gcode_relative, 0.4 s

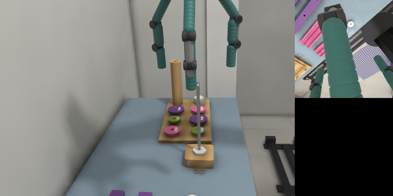R 565 177 314, 0 0 -100, 0 -100 0, 128. Base. Camera 531 652 476, 23 -89 -39, -97 -21 -9

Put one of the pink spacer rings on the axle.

M100 (base) -0.1 -11.5 0.0
